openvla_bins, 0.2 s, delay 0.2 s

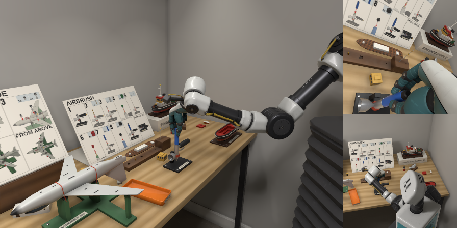R 22 73 1011, 0 95 31, -46 -27 85, 8, tips 17 34 125, 24 56 125, 6 58 126, -10 41 57, -22 41 52. Base. Camera 538, 0 -95 -31

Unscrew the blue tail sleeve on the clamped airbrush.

128 128 128 128 53 103 0 127 129 127 128 128 128 128 128 128 128 129 128 128 129 127 128 128 128
